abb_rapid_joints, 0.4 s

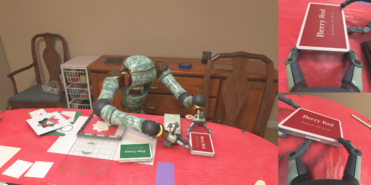R joints 95 47 -86 78 -57 22 -152, 626 -128 17, 65 66 -37, 76 -57 31, 50, tips 0 -30 96, 0 31 97. L joints 69 7 -34 79 -137 69 -96, 602 -38 7, 56 -56 -61, -70 -71 1, 83, tips 0 45 96, 0 -51 95. Torso joints 136. Camera 1036 -656 547, -75 52 -42, 57 82 -1
T_ROB_R: MoveAbsJ [94.7,46.8,-86.4,77.7,-56.9,22.1,-152.1], vmax, fine, tool0;
T_ROB_R: g_MoveTo 50.2;
T_ROB_R: Set_thumb [0.0,-30.2,96.4];
T_ROB_R: Set_index [0.0,30.9,96.7];
T_ROB_L: MoveAbsJ [69.4,6.9,-34.3,79.3,-136.8,69.1,-95.6], vmax, fine, tool0;
T_ROB_L: g_MoveTo 83.2;
T_ROB_L: Set_thumb [0.0,45.0,96.3];
T_ROB_L: Set_index [0.0,-50.6,95.2];
Set_torso [135.9];

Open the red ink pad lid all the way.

T_ROB_R: MoveAbsJ [95.6,46.5,-87.6,77.5,-57.1,21.6,-149.4], vmax, fine, tool0;
T_ROB_R: g_MoveTo 54.1;
T_ROB_R: Set_thumb [0.0,-34.2,96.4];
T_ROB_R: Set_index [0.0,31.2,96.7];
T_ROB_L: MoveAbsJ [69.3,7.0,-34.5,79.2,-137.1,69.0,-95.8], vmax, fine, tool0;
T_ROB_L: g_MoveTo 69.0;
T_ROB_L: Set_thumb [0.0,11.0,93.9];
T_ROB_L: Set_index [0.0,-13.8,99.1];
